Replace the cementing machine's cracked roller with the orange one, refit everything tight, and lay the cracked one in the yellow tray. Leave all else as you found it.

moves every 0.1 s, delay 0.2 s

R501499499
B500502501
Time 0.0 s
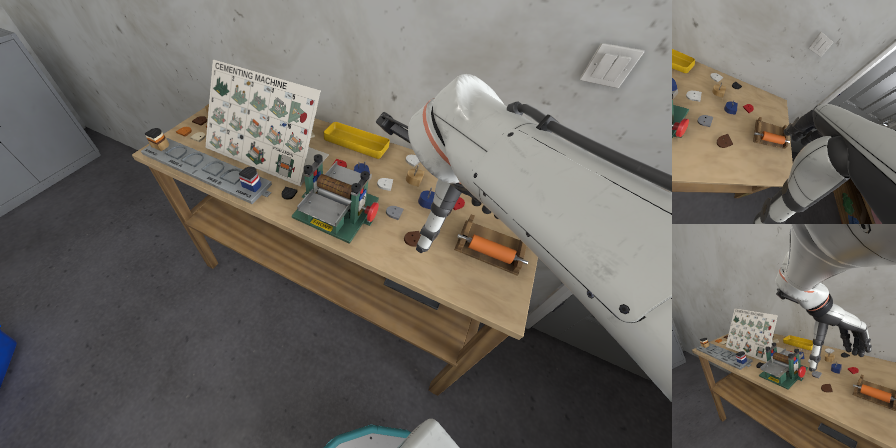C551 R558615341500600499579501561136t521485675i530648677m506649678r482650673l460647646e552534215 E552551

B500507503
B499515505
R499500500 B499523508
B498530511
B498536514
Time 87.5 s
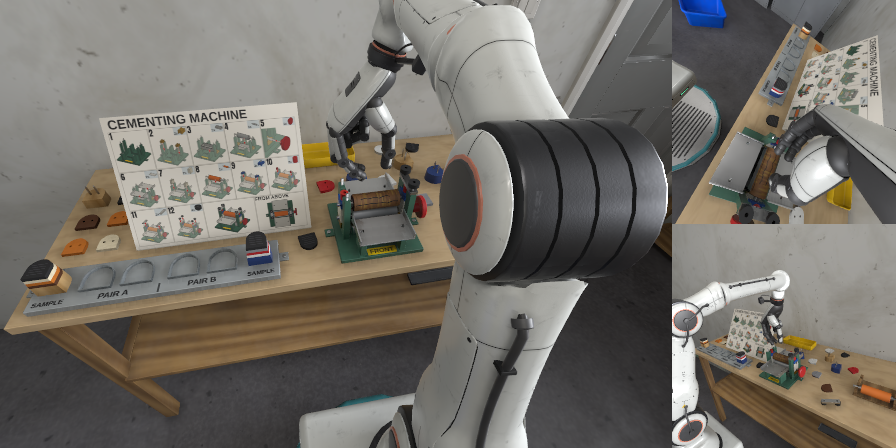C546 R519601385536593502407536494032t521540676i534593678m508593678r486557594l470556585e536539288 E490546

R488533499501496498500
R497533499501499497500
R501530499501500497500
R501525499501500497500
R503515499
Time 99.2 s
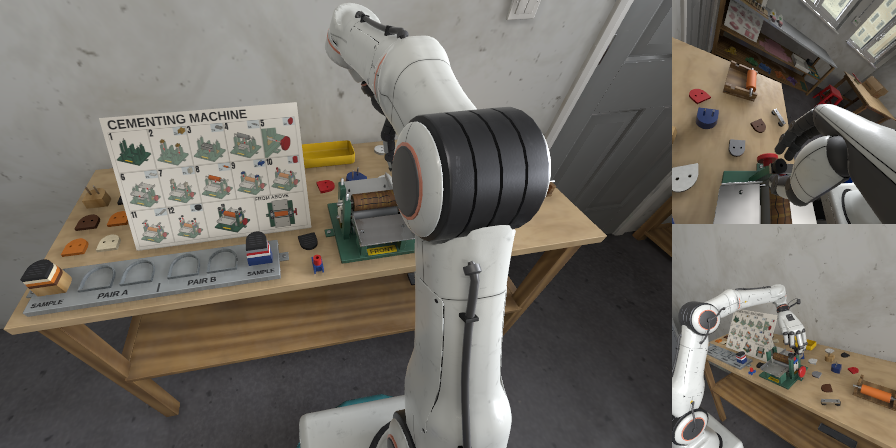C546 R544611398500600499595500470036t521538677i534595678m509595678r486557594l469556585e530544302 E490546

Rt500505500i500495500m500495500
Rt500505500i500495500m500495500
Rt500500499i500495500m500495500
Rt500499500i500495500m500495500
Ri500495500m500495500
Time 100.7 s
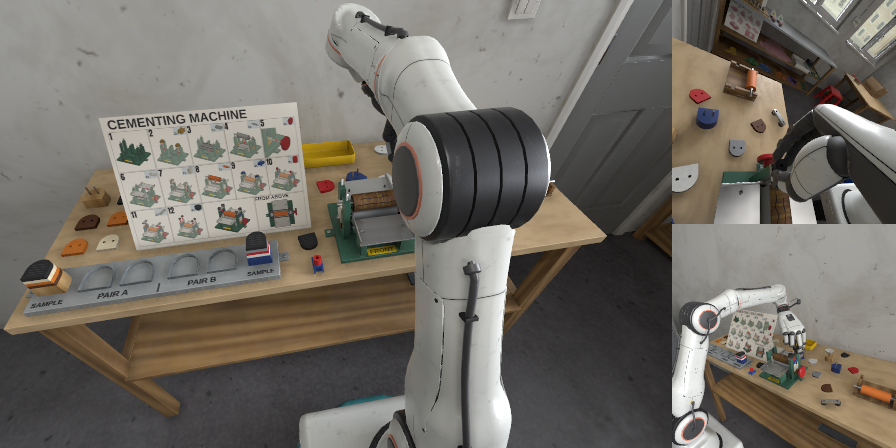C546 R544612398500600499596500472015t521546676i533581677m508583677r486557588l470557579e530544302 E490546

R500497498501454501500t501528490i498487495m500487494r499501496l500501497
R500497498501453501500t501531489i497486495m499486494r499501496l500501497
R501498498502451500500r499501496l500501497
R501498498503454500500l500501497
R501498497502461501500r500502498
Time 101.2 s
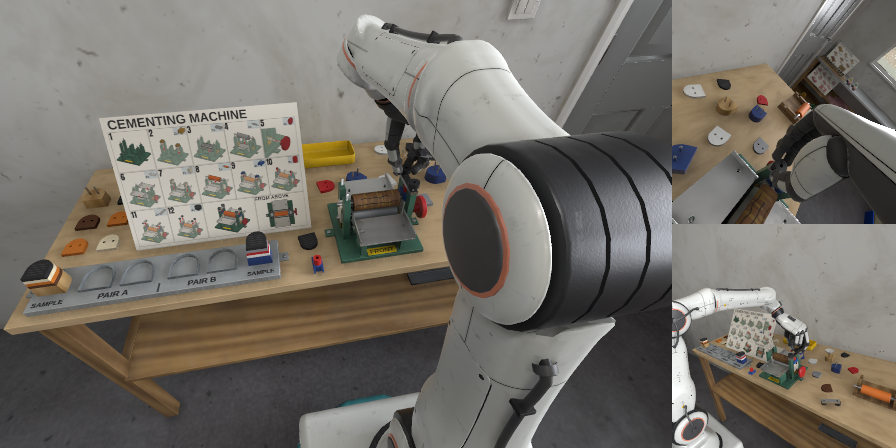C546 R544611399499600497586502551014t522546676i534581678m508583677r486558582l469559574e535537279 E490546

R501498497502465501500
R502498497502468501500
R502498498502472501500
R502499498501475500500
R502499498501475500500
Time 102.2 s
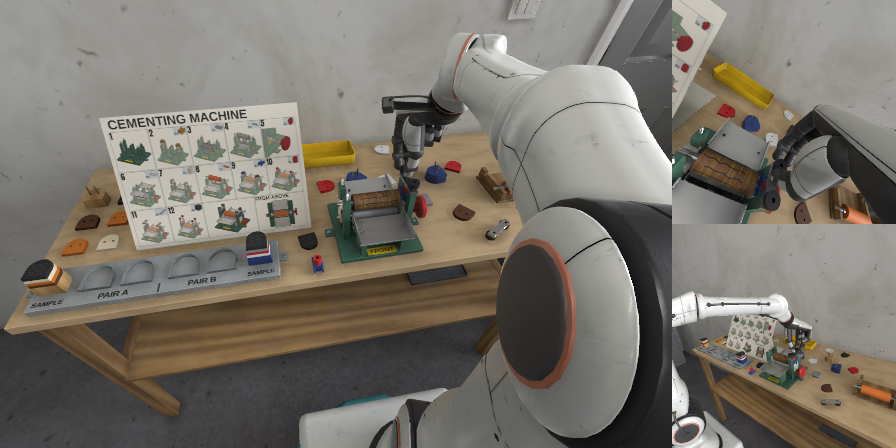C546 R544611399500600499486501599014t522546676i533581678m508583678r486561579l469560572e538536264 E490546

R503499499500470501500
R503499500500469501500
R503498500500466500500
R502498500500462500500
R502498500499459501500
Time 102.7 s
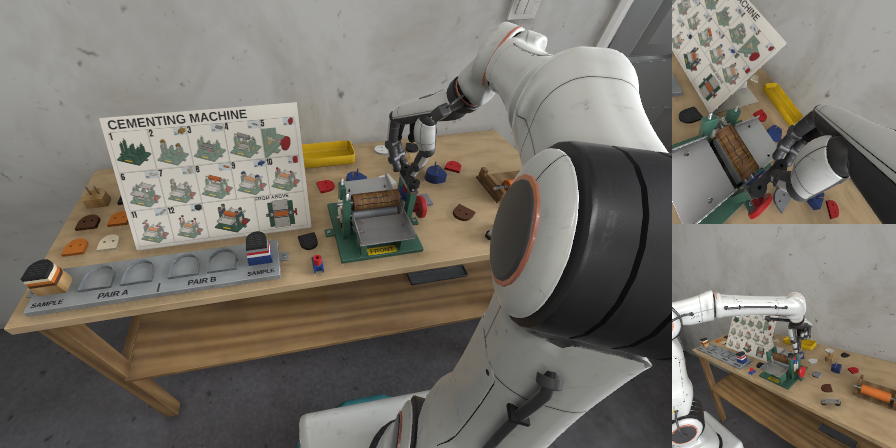C546 R544611398499600500436500577014t521546676i533581678m508583678r486561579l469560572e541536276 E490546

R503498501499457501500
R502499501499456500500
R502500501498458500500
R502500501498462500500
R501499501498469500500
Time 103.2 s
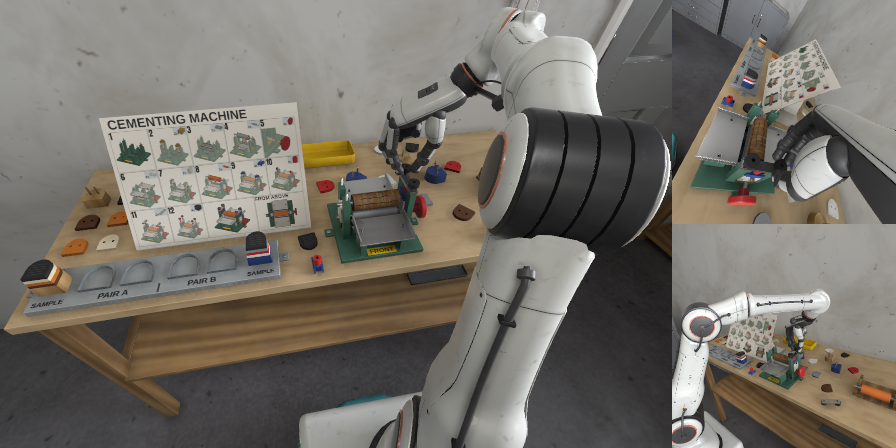C546 R544610398499600502400499509014t520547676i533581678m508584678r486561579l469560572e548543298 E490546

R501498501498483500500t502528490m500483492
R501497501
R501495501
R501495500
hold
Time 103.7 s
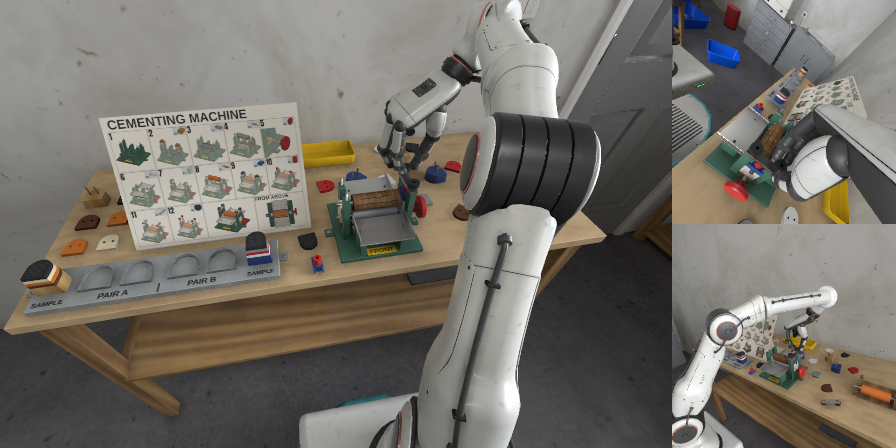C546 R544610398498600500404498473014t520547676i533580678m509584679r486561579l469560572e550551312 E490546

R500499499
hold
hold
R504484495500509500500
R508471492500519500500t504529490i498487495
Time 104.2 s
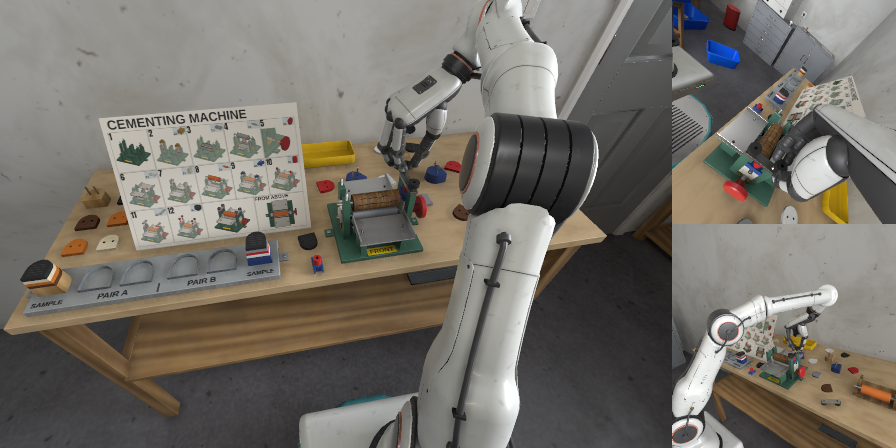C546 R544609399499600499404499473014t518546676i533580677m509584679r486561579l469560572e550551313 E490546

R513475488501529500500
R516492486500536500500
R518503484501541500500
R518509483501544500500
R519512482502546499500t505529490
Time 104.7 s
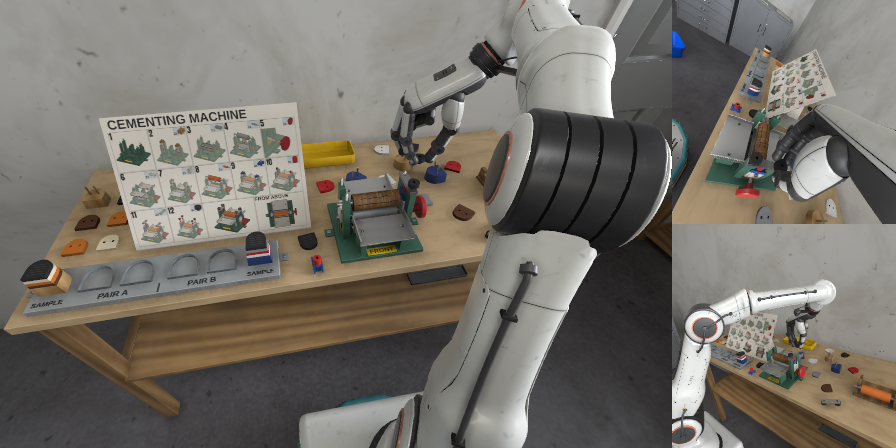C546 R550601394499600498402499520014t518547676i534579677m509584679r486561579l469560572e549544299 E490546

R520513483502546499500
R519513483502546499500
R518512484502542499500
R516510485501538498500
R515510487501535498500
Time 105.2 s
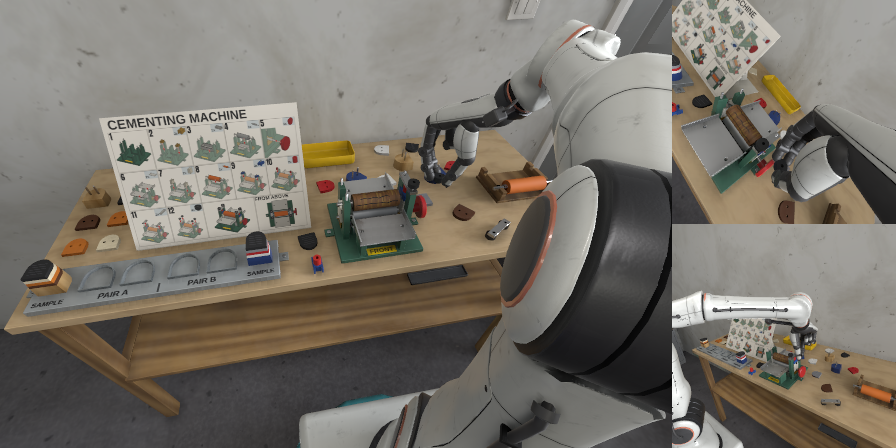C546 R560609386497600498451500587014t519547676i534579677m509584679r486561579l469560572e540536270 E490546

R513509488501531498500t506529490m499482491
R512508489501528498500
R512508490500528498500
R512510490500528498500
R511511490500527498500
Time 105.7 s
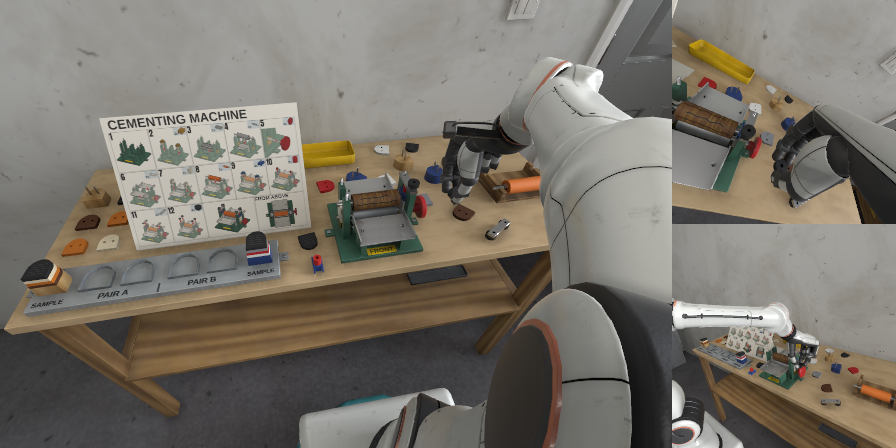C546 R568614379497600499510501600014t520546676i534580677m509584678r486561579l469560572e532537252 E490546

R511512490500526498500
R511513491499526499500
R511522492499526499500
R511533492499526498500
R509541493499520498500
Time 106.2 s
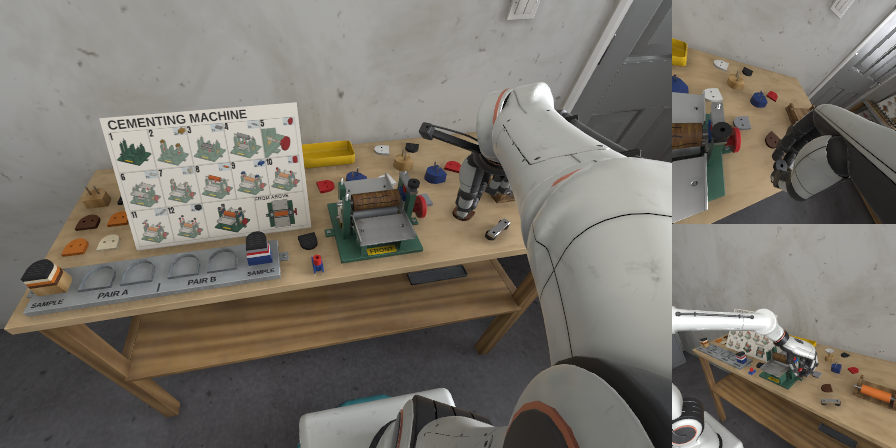C546 R574621374497600500557502582014t520546676i534580677m509583678r486561579l469560572e532538246 E490546

R506544495499512498500
R502543497499505499500
R500538499
R500525500
R500511499
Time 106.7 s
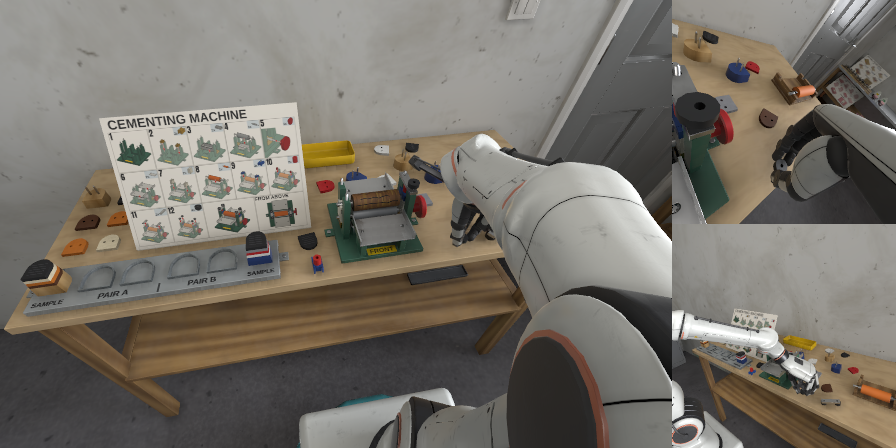C546 R577642371498600499576502565014t520546676i534580677m509583678r486561579l469560572e535537253 E490546

hold
R500500499
hold
Rt503515496i498494498m499491496
R500501500t499500500i500499500m500499500
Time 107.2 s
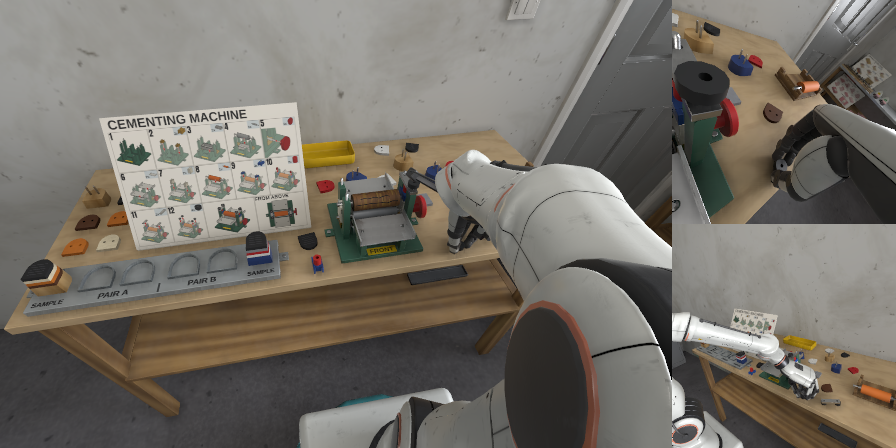C546 R577647371499600499576501565014t520546676i534580677m509583678r486561579l469560572e535536256 E490546

Rt500499500i500501500m500501500
Rt500499500i500501500m500502500
Rt500499500i500502500m500502500
R500500499t500498500i500503500m500503500
R500491499t501492500i500512500m500509500r500498505l501498505
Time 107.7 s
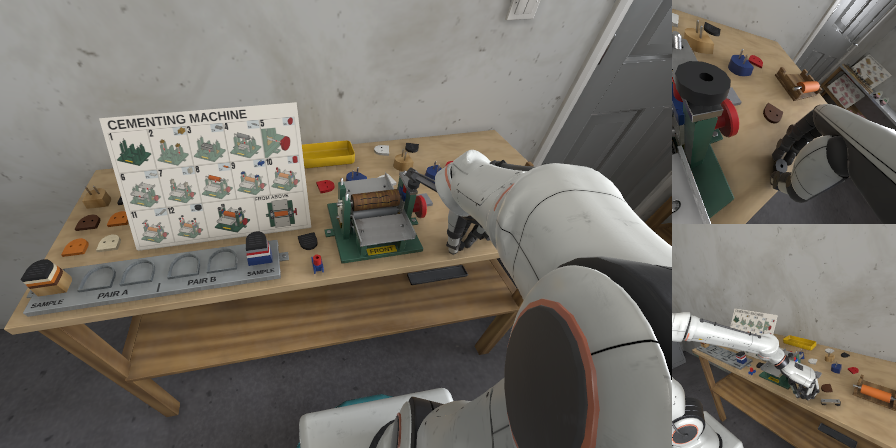C546 R577647372499600499576501565018t520544677i534582678m509586678r486561579l469560572e535536256 E490546

R500477500t501490500i500513500m500510500l500498505
R500462500t501495500i500509500m500507500r500498510l501497508
R501453500t500501500m500502500l500499505
R500448500500501500500t500503500l500500504
R500446500r500500503l500500502
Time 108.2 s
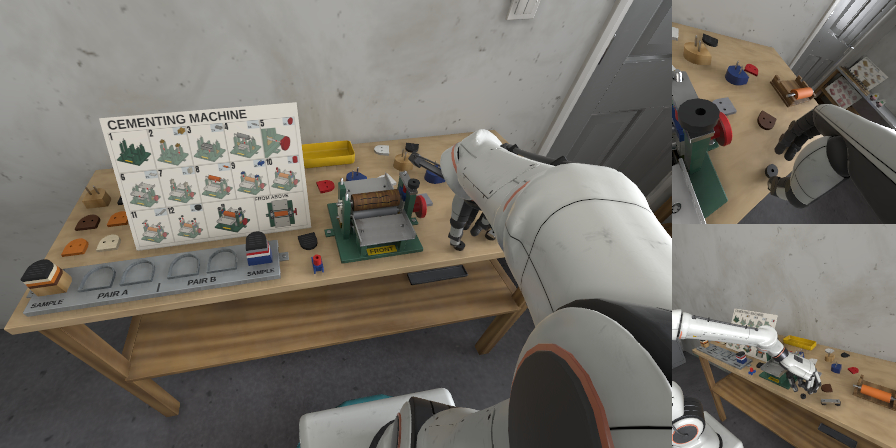C546 R577636371499600500576501565039t521535677i534595678m509596678r486558588l469556579e534537252 E490546

R493450503499508500500r500500503l501500502
R483455508499521500500l501500502
R474466513499531500500r500499502l501500502
R470479515499536501500l500499502
R468488516499539501500
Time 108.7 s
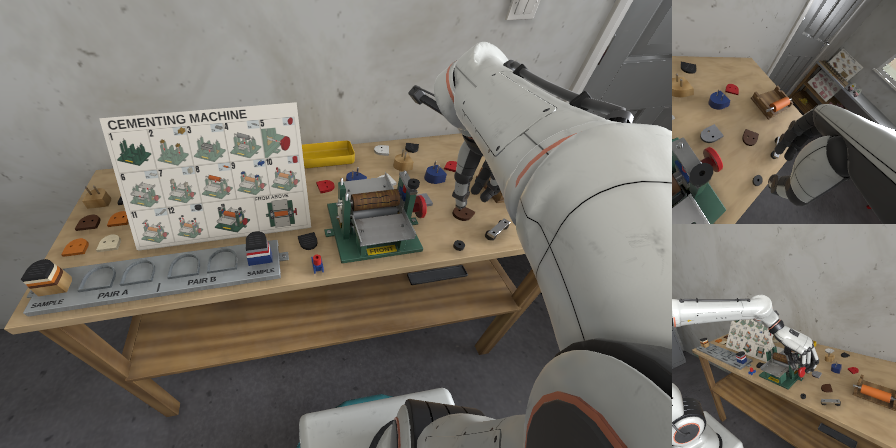C546 R573609374499600501588500547036t521538677i534595678m509596678r486558593l470556583e535537249 E490546

R468492516498539501500
R467492516498538501500l501500500
R467498515498539501500
R467508515498540501500
R474519513498531501500
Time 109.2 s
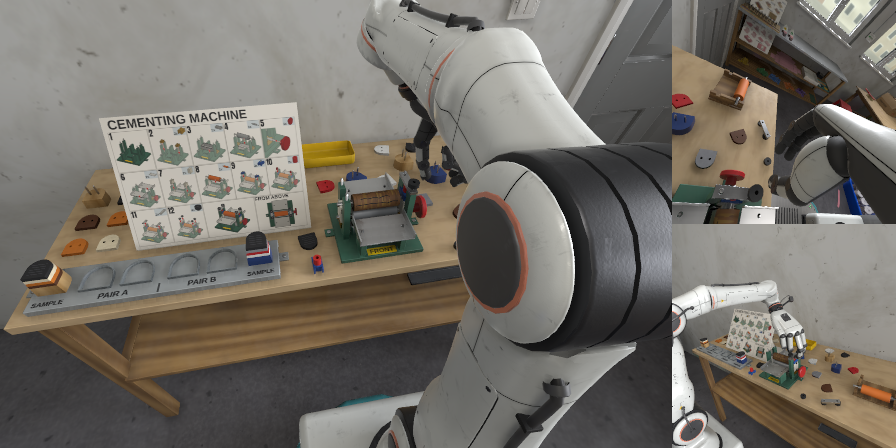C546 R556602381500600501598500478036t521538677i534595678m509596678r486557594l470555585e536537276 E490546

R486525507498516501500
R496520501499505501500
R500509499
R501502499500500501500
hold
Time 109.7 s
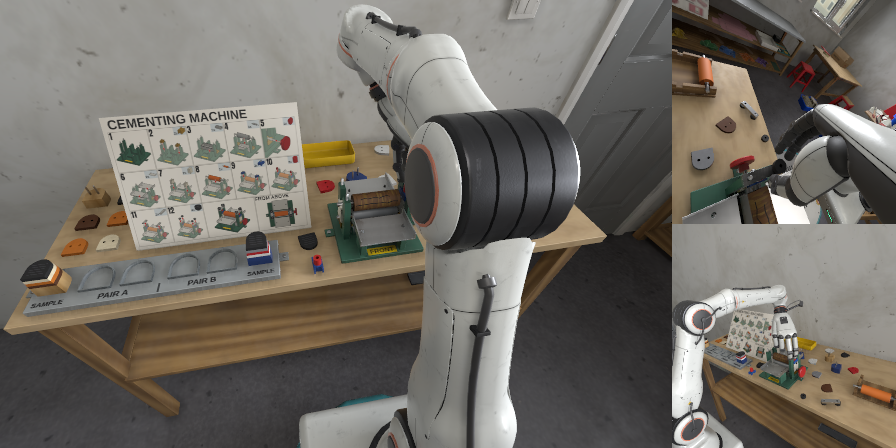C546 R547611385500600499582499443036t521538677i534595678m509596678r486557594l470556585e532542298 E490546

Rt500501500m500499500
Rt500506500i500495500m500494500
hold
Rt500505500i500495500m500494500
Rt500505500i500495500m500494500
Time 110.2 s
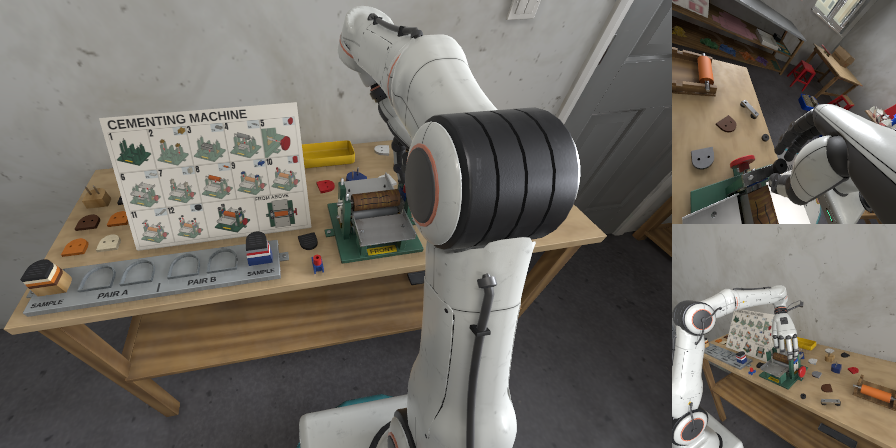C546 R547611385500600499582500443030t521541677i534592678m509592678r486557594l470556585e532542298 E490546

Rt500505500i500495500m500494500
Rt500500499i500495500m500494500
Rt500499499i500495500m500498499
Ri500495500m500499499
Ri500495500
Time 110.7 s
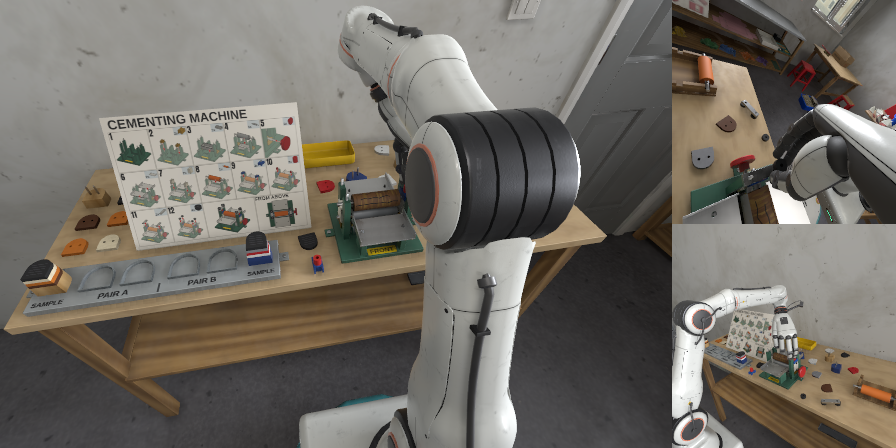C546 R547611385500600499582500443019t521544677i534585678m509585679r486557594l470556585e532542298 E490546

Ri500494500
Rt501508498i499497498m500496498r500500499l500500499
Rt502519495i498493497m500490496r500500496l500500497
Rt502522494i497491496m500489496l501500496
Rr500500496l501501496
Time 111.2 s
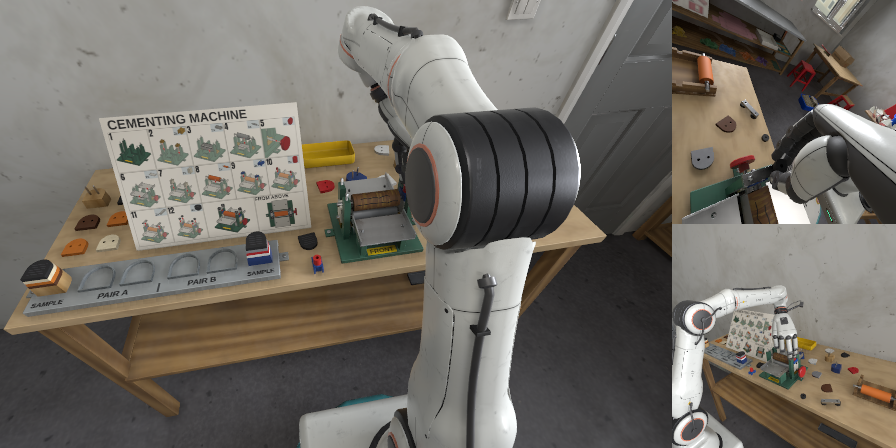C546 R547612385500600499582500443016t521545676i534580678m509584678r486557593l470556584e532542298 E490546

R501498499500487500500i498489496m499489495r500500496l501501496
R501497499500468500500r500500496
R501497499501455500500t502522493r500501496l500501497
R500497499501452500500t502525492i497488496m500488495r499501496l500501497
R500497498501451500500t503528490i496487495m500487494r499501496l500501497
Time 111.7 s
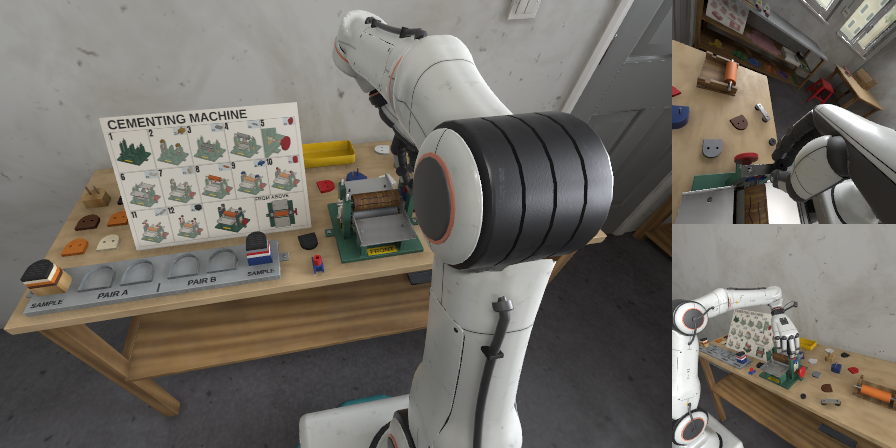C546 R547612385499600498596500471014t521546676i534580678m508583678r486557586l470557578e533540292 E490546

R501497498502451500500t503529489i496486494r499501496l500501497
R501497498502451501500m499486493l500501497
R501497498502452501500r500502498l500501498
R501497498502457500500
R501497498503463500500
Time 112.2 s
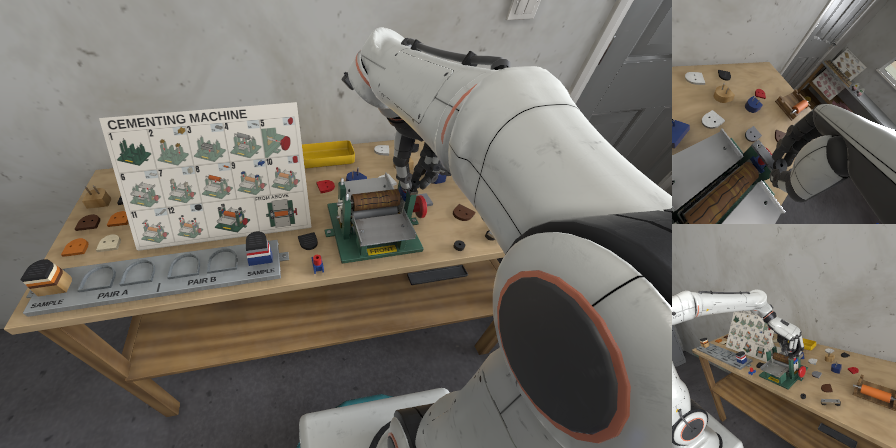C546 R546612385499600497581502558013t522547676i534580678m509583678r486558581l469559573e538536264 E490546

R501499498502468501500t502528490r499502499
R501499499501471501500
R501499499501474501500
R501500499501475501500
R501500499501476501500
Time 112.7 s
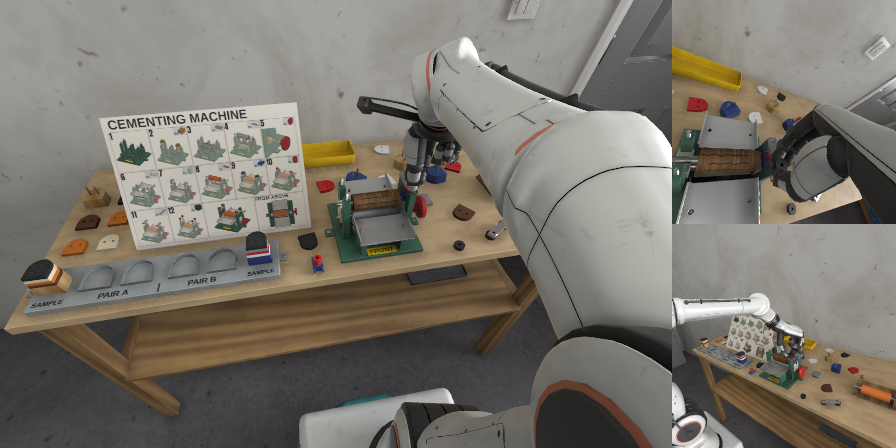C546 R546611385499600498529502596013t522547676i534580678m509583678r485561580l469559572e537537250 E490546

R501500499501476501500
R502499499501475501500
R502499499501474501500
R501499500501475501500
R501500500500473501500
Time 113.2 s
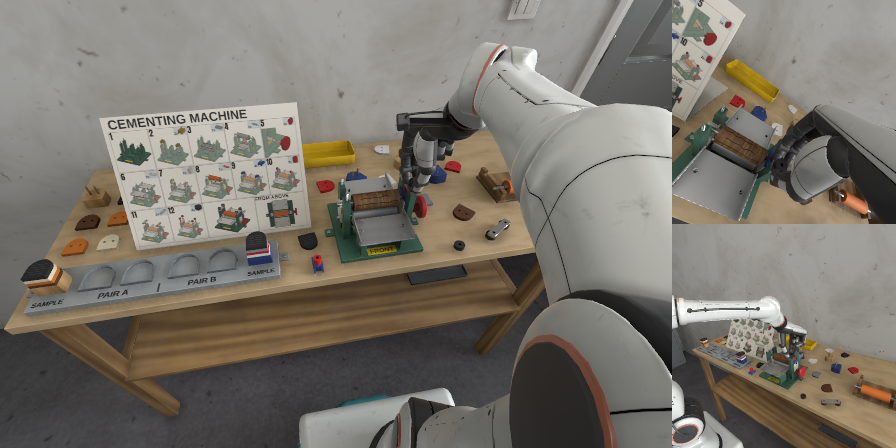C546 R546611385500600499483501599013t522547676i534581678m509583678r485561580l469559572e535537253 E490546

R501500500499470501500
R501500500499468501500
R501500500500465501500
R501500500499461501500
R501500500499458501500
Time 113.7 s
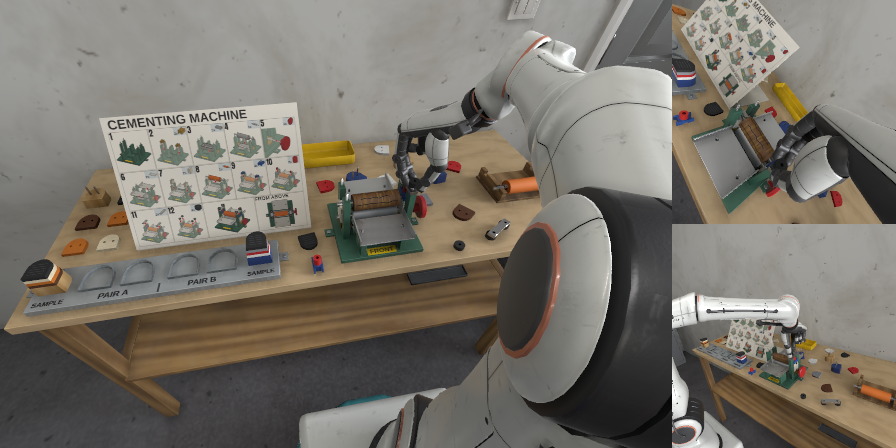C546 R546611385500600500433500575013t522547676i534581678m509583678r485561580l469559572e538536265 E490546

R501500500499455501500
R501499500498455501500t501527490
R501499501498457500500
R501499501498461500500
R500498501497474500500
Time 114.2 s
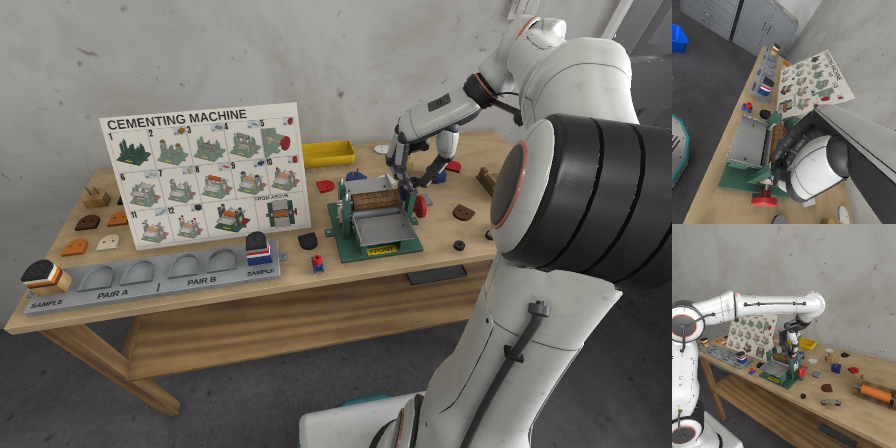C546 R546610385499600502400499504013t521547676i534581678m509583678r485561580l469559572e546539288 E490546

R500497501497490500500
R500496500
R500496499
R500497499t503522493i498488496m499488495r500501499
Rt502518495i498490497m499489496
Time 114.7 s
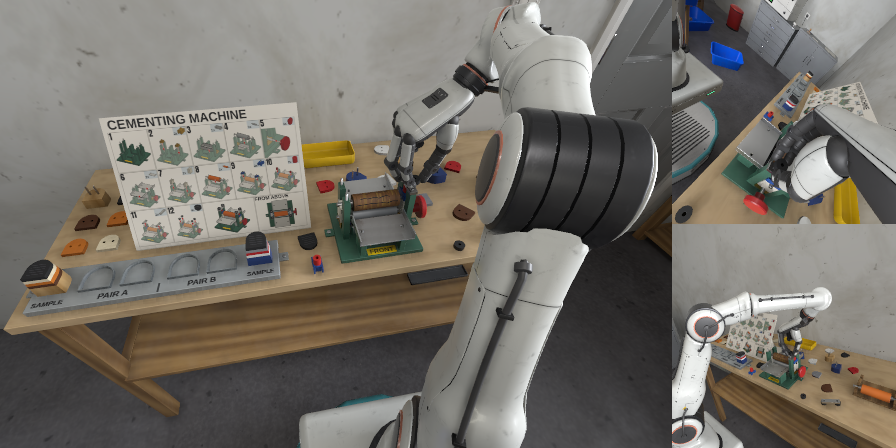C546 R546609385499600500404499473013t520547676i534580678m509583678r485561580l469559572e548544300 E490546

hold
Rm500489495
R501499499500501500500
R503494499500512500500t503520494
R507488498500525500500
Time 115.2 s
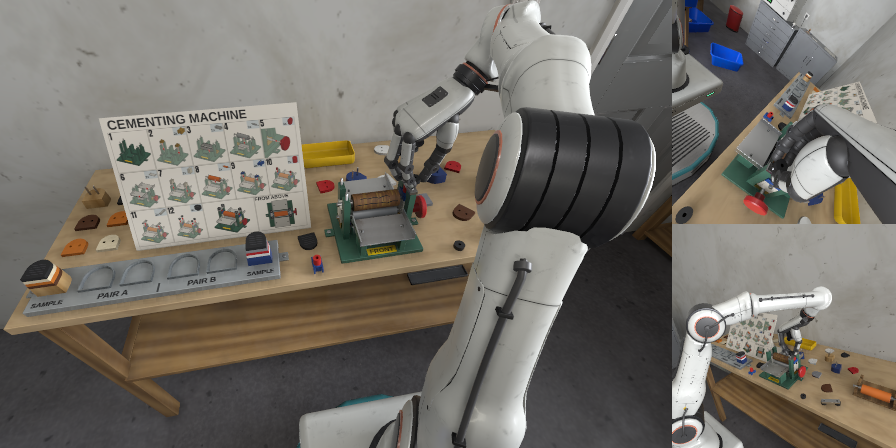C546 R546609385499600499404499473013t520546676i534580678m508583678r486561579l469559572e548544300 E490546

R510490497501536500500t503523493i497489496m500489495
R512497496501543500500t504526491i497488495m500487494
R513501496502546500500t504529489i497486494m499486493
R513503497502547500500
R512503497502545499500
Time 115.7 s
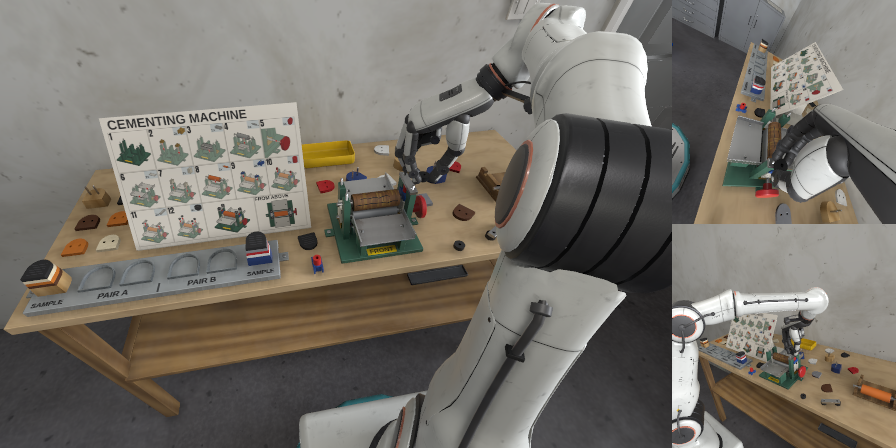C546 R551606385499600497405500531013t520546676i534579678m509583678r486561579l469559572e547539288 E490546

R512504497502544499500t504528490
R510503497503540499500
R509503498502536499500
R509502498502534498500
R509502498502531498500
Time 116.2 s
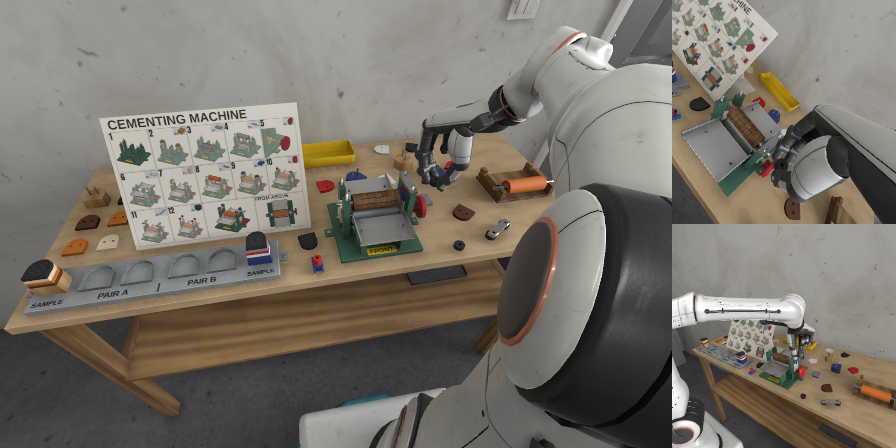C546 R557609384498600498456501590012t520547676i534580678m508583678r486561579l469559572e538536265 E490546

R508502498501528498500
R507503499500528499500
R507503499501527499500
R507503499501526498500
R507503499500526498500
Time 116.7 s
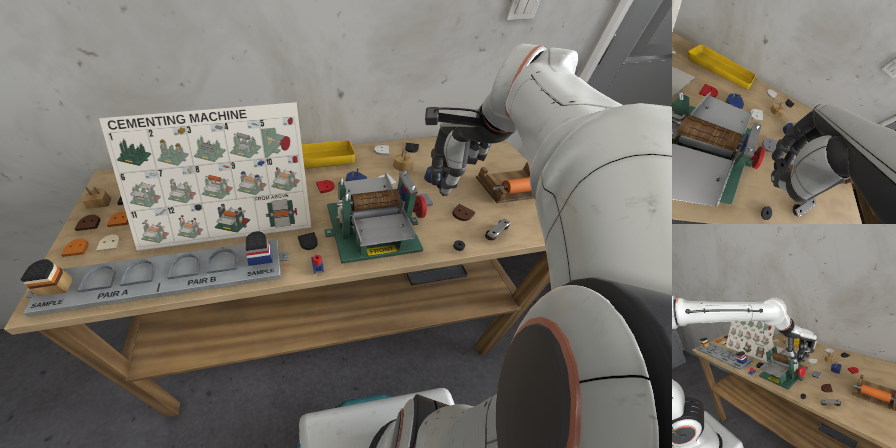C546 R562611383497600499511502599012t520547676i534580678m508583678r486561579l469559572e534537253 E490546

R507506499500526499500
R507513499500527499500
R508520499500527498500
R507526500499526498500
R505535500499519499500
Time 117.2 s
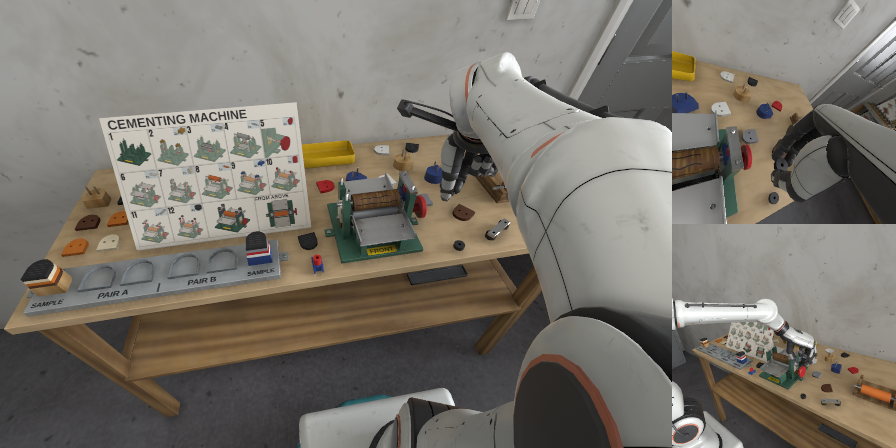C546 R566617383498600500561501579012t520547676i534580678m508583678r486561579l469559572e535537252 E490546

R503544500500511499500
R501548499500505499500
R500546499
R500538499
R500528499
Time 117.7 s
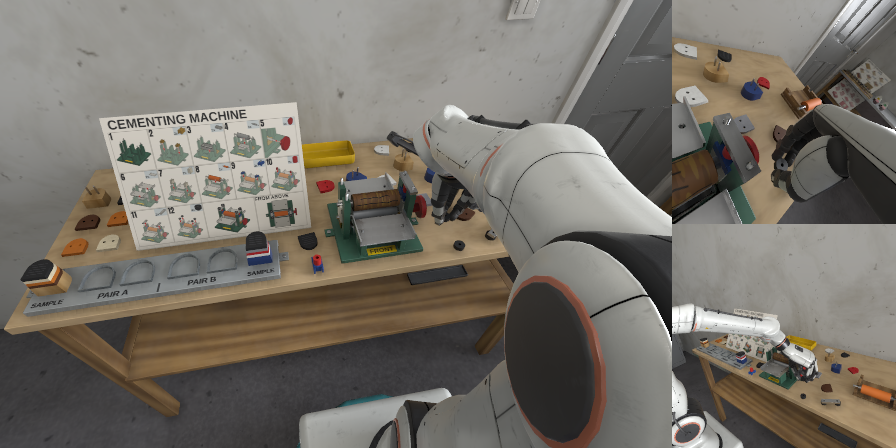C546 R568637383499600499576502565012t520547676i534580678m508583678r486561579l469559572e537536260 E490546

R500514499
hold
hold
Rt503520494i497490496m500490495
R500501500t501506499i499497499m500497499
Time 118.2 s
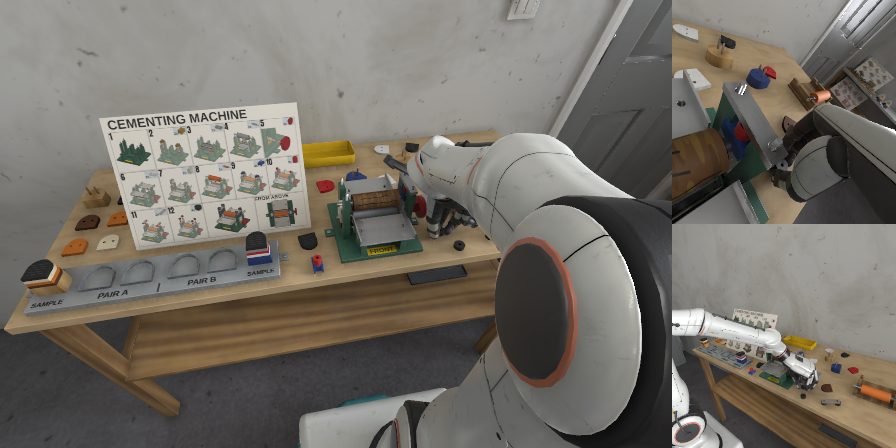C546 R568647382499600499576501565012t520547676i534580678m508583678r486561579l469559572e537536265 E490546

Rt500499500i500501500m500501500
Rt500499500m500501500
R500499499t500499500i500502500m500502500
R500496499t500498500i500502500m500502500
R500485499t501494500i500509500m500507500r500499502l500499502
